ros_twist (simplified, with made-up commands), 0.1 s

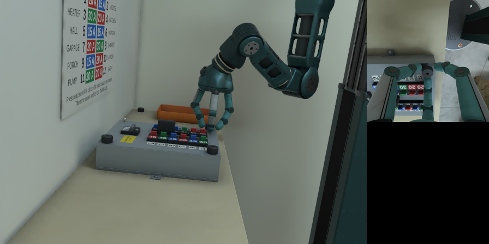R 318 143 77, 2 1 -100, -89 45 -1, 32, tips 0 -24 152, 21 12 153, -21 12 152. Base. Camera 291 1100 300, 10 -97 -23, -99 -13 10

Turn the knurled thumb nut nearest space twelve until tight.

twist: {linear: {x: 0.000, y: 0.000, z: 0.000}, angular: {x: -0.06, y: 0.07, z: 1.57}}
gripper: {position: 0.032}
thumb: {thumb_x: 0.000, thumb_y: 0.000, thumb_z: 0.000}
index: {index_x: 0.000, index_y: 0.000, index_z: 0.000}
middle: {middle_x: 0.000, middle_y: 0.000, middle_z: 0.000}
cmd_vel: {linear: {x: 0.000, y: 0.000}, angular: {z: 0.00}}
